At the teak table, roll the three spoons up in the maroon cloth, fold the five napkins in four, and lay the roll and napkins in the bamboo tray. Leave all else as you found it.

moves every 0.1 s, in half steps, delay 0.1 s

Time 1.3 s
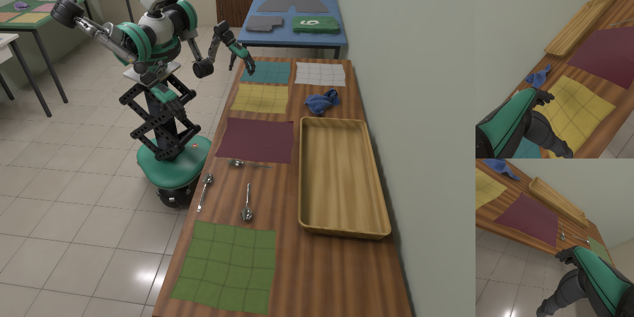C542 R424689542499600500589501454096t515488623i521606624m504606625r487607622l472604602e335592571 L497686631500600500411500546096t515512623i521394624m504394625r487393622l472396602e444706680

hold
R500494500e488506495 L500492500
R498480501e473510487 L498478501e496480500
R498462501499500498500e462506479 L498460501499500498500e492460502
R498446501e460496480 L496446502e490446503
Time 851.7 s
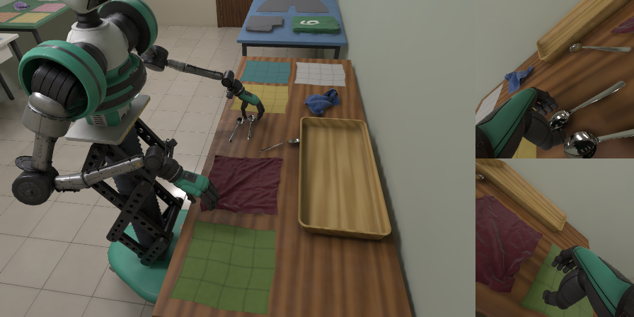C542 R466695421509600499599491485050t515514624i521579625m504579625r487580622l472581610e355657407 L510720574502600500401502510046t515483624i521422625m504422625r487422621l472420609e405648589

L500508500
L500504500
hold
hold
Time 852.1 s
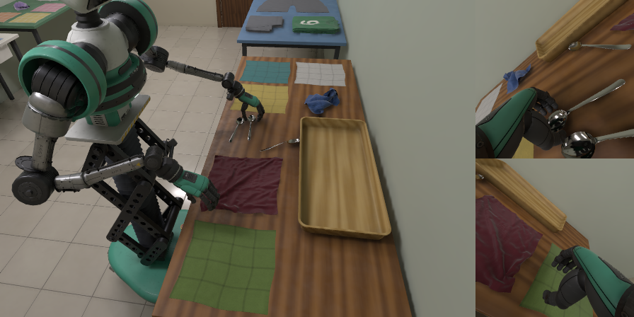C542 R466695421509600499599491485050t515514624i521579625m504579625r487580622l472581610e355657407 L510721574502600500401502510046t515483624i521422625m504422625r487422621l472420609e405649588

Lt500498500i500501500r500502500l500502500
Lt500493500i500503500m500502500
Lt500497500i500504500m500504500r500504500l500504500
Lt500496500i500502500m500502500
Lt500501500i500502500m500502500l500501500
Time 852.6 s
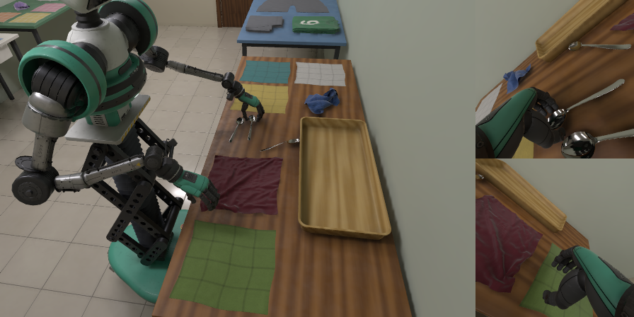C542 R466695421509600499599491485050t515514624i521579625m504579625r487580622l472581610e355657407 L510721574502600500401502510039t515479624i521426625m504425625r487425622l472423609e405649588

Lt500497500l500501500
Lt500493499i500504500m500502500r500502500l500502500
Lt499500500i499500500m501500500
Lt500496500i500503500m500502500r500504500l500505500
Lt500493498i500505499m500503499r500505500l500505500
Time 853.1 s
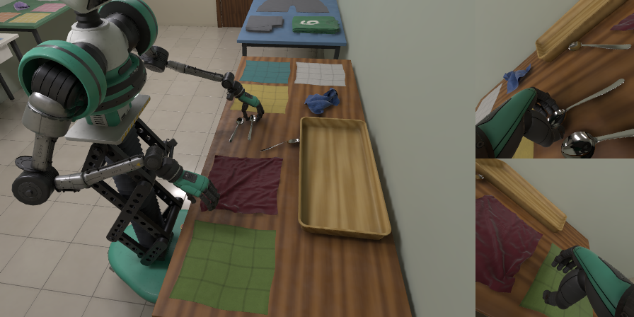C542 R466695421509600499599491485050t515514624i521579625m504579625r487580622l472581610e355657407 L510721574502600500401502510033t515475624i521428625m504427625r487428621l472425609e405649588

Lt501488497i500508498m500504499
Lt501490497m500503499l500502500
Lt501493499i500505500m500503500r500502500l500502500
Lt500495499i500503500m500503500r500503500l500503500
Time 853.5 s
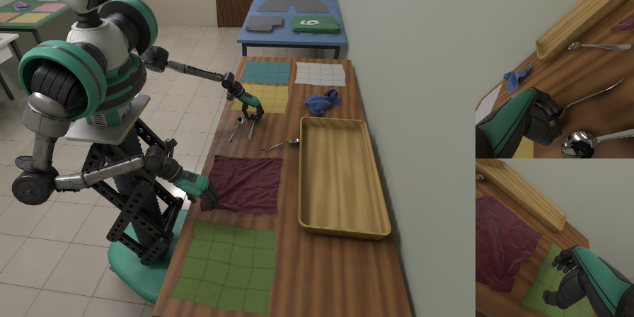C542 R466695421509600499599491485050t515514624i521579625m504579625r487580622l472581610e355657407 L510721574502600500401502510020t516466622i521434624m504430624r487432622l472430609e405649588

Li500503500m500503500
Lt500496499i500503499m500504499r500504500l500504500
Lt500496500i500503500
Lm500503500
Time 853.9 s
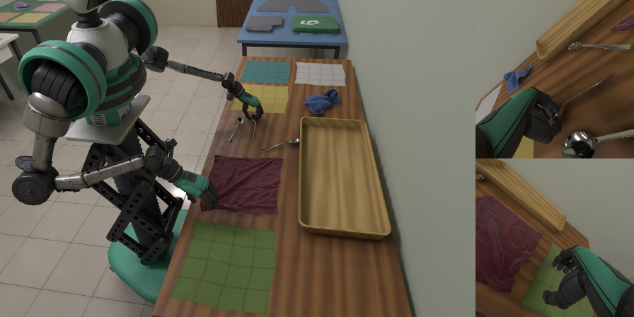C542 R466695421509600499599491485050t515514624i521579625m504579625r487580622l472581610e355657407 L511721574502600500401502510013t516463621i521438624m504433624r487435622l472433609e405649588

Lt500496499i500502500m500503500r500502499l500502500
Lt500495498i500503499m500503500l500502500
Lt500494498i500504499m500503500l500503500
Lt500495499
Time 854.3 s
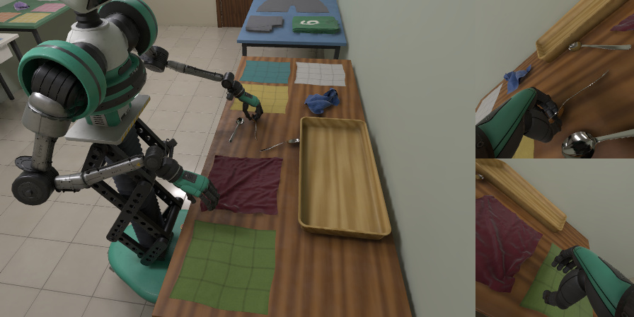C542 R466695421509600499598491485050t515514624i521579625m504579625r487580622l472581610e355657407 L510721573502600500401502510009t516461622i521439624m504436624r487437621l472436609e405649588

L500500500
Lt500495499m500502500
L500498500499500498500t500494498i500504499l500501500
Lt500496499i500503500
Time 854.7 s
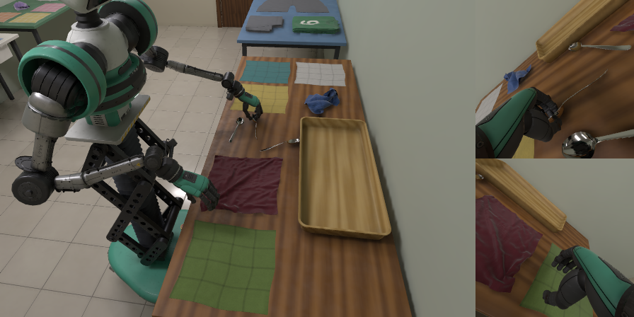C542 R466695421509600499599491485050t515514624i521579625m504579625r487580622l472581610e355657407 L511721573502600500401502510007t516460622i521440624m504438624r487438621l472439609e405649588

L498496501499500498500t500498499
L498496501499500498500t500499500l501501500
L500496500501500497500t500498500m500501500r500499500l501502500
L500496500501500497500
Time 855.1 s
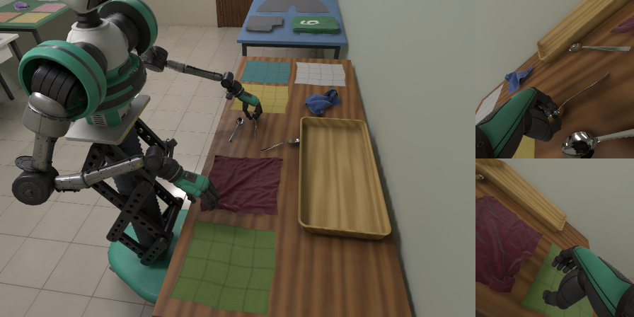C542 R466695421509600499599491485050t515514624i521579625m504579625r487580622l472581610e355657407 L510720574504600499401504510006t516460622i521440625m504439624r487438621l472440609e404649588

L500496500t500500501i500501500l500501500
L500496500498500496500l500501500
L500496500r500499501
L500494500500500496500i500502500m500501501l500501500
